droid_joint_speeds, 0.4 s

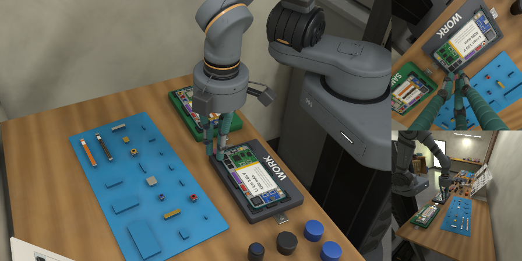R joints 52 -79 13 124 -13 50 12, 412 4 58, 1 0 -100, -3 100 0, 14. Torso joints 628. Base. Camera 698 519 648, -31 -67 -67, -91 42 0

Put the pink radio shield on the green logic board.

[0.00, -0.36, -0.17, 0.44, 0.12, -0.31, 0.50, 0.91, 0.000, 0.000, 0.000, 0.000]
